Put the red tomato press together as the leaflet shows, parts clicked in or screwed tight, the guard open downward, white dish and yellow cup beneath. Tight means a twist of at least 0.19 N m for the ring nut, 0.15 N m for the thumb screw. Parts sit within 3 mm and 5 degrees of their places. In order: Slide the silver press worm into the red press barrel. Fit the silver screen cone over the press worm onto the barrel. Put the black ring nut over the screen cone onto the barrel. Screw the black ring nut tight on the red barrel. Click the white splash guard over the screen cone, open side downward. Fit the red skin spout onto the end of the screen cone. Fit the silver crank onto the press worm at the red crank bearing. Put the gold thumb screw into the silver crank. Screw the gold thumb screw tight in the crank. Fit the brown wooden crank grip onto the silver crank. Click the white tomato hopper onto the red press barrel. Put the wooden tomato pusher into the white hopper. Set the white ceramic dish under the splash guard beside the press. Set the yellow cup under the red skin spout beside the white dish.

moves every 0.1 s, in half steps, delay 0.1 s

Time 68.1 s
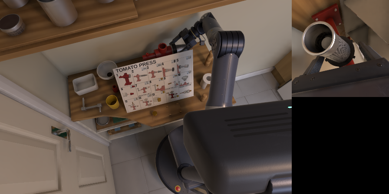C566 R529705415424560477525494403097e569628355

R500496500590500522500
R502498500588500522500
R502498502589500520500
R502496502589500520500
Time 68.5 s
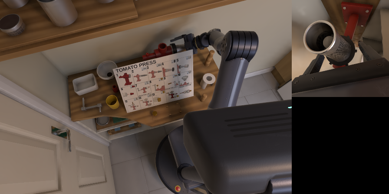C566 R529705415415551512521553418097e572618345

R500496500590500522500
R500496500590500522500
R500496500585502520460
R500498500551502513460
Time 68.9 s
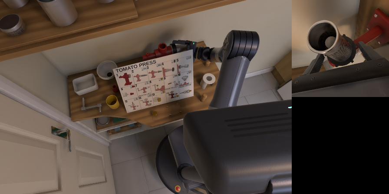C566 R529705416408514538506597478097e575624351

R500498498518500506460
R500496496502498502460
R500496498500498500490
R500494498502500500490
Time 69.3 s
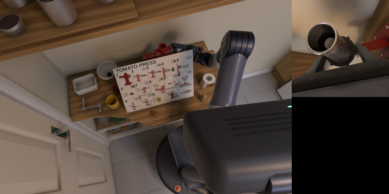C566 R529705416408500540500600500081e576629355

R500496498496500500490
R500496498463498491500
R498498496429498484500
R498498496416500478500
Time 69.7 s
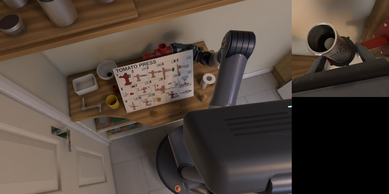C566 R529705416408508539503599488081e576626353

R498498496414500478500
R499498494412500478500
R499496494413500480500
R499496494413500480500
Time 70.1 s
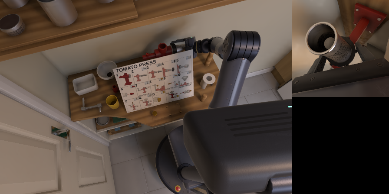C566 R529705415413545521518568429080e572618345

R498496498413500480490
R498496496413500480490
R498496496413500480490
R498496496413500480500
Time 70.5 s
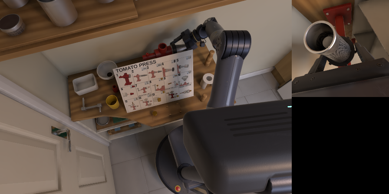C566 R529705415423561483525505403077e569625352

R498496496417500480500
R498496496451500490500
R500498496482500496500
hold
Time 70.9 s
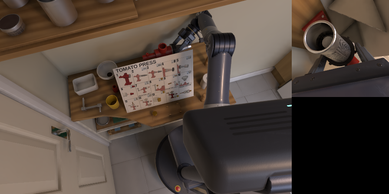C566 R529705414431554452522453415077e567640365

R500498496
hold
hold
R498498498537502511519
R498498498574502521500
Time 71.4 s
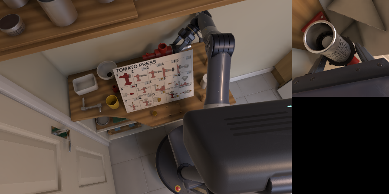C566 R529705414431554453522454414077e567641365

R500500498586500522500
R502500502588500522500
R502498502588500522500
R502498500591500520500
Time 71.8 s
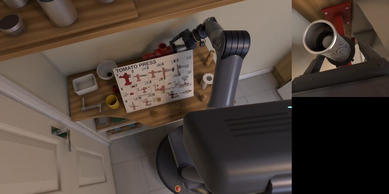C566 R529705415421560487525511404096e569624352

R502498500589500520500
R500498500588500522500
R500498500590500522500
R500496500588500522500
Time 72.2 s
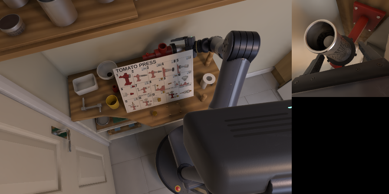C566 R529705415411538526515578439096e572618345

R502496502590502522500
R502496500585502520460
R502496498553500513460
R500498498520500506460
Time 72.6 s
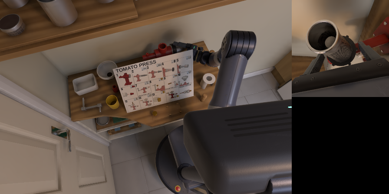C566 R529705415408502540501600497091e576627353

R500498498504500500460
R500494498500500500490
R500494498500500500490
R498494498496500500490
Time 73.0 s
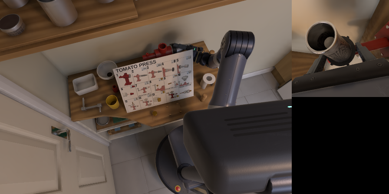C566 R529705415408500540500600500081e576629355

R498496498478500496500
R498496498459500490500
R498496498451500488500
R498496498449500487500
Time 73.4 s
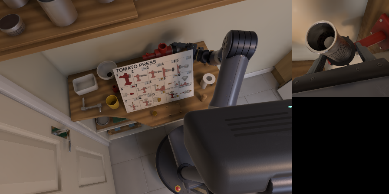C566 R529705415409511539504598483081e575625352

R498498498449500487500
R498498498449500489500
R498498496449500487500
R498498496449500487500
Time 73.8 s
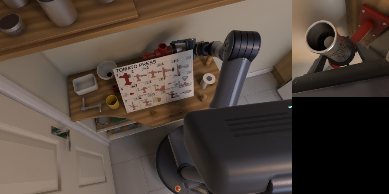C566 R529705415411537528515580442081e573619345

R498498496449498489500
R498498496447498489500
R498498496447500489500
R498498496449500489500
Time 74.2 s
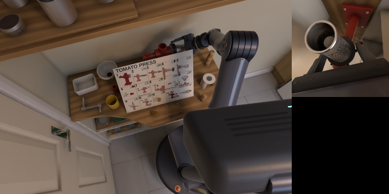C566 R529705415416554510522549416081e571618345

R499498494449500489500
R499498494447500489500
R499498494447500489500
R499496494447500489500
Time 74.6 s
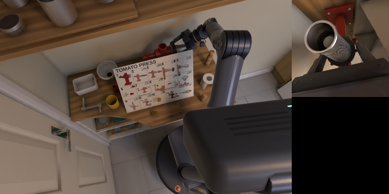C566 R529705415422561487524511404081e569623350

R499496494445500487500
R499496492445500487500
R499496492445500489500
R499498492439500488490
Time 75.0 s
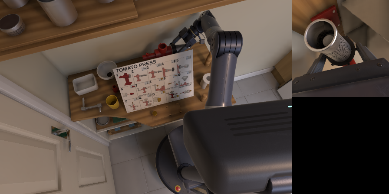C566 R529705415428560466524475406083e568631358

R501502490457500490490
R501502490478500496490
hold
hold
